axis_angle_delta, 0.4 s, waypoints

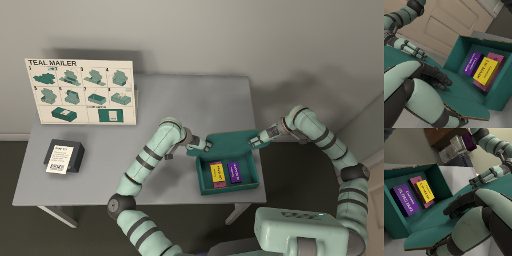R 533 -125 956, 19 8 -98, -22 98 4, 51, tips 11 6 105, 18 68 105, 4 72 105. L 533 124 957, 19 -9 -98, 22 98 -5, 49, tips 12 -10 104, 18 -71 105, 3 -72 105. Base. Camera 92 288 1974, 46 -14 -88, -15 -99 7

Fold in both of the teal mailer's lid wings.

right position: -0.4 0.0 0.0; rotation: 0.23 0.01 -0.97 10.1; gripper: 4.0; thumb: 0.2 0.6 0.0; index: 0.0 -0.8 0.0; middle: 0.0 -0.5 0.0
left position: -0.5 0.1 0.0; rotation: -0.19 -0.03 0.98 10.0; gripper: 3.7; thumb: 0.2 -0.6 0.0; index: 0.0 0.8 0.0; middle: 0.0 0.6 0.0
base: 0.0 -0.1 0.0
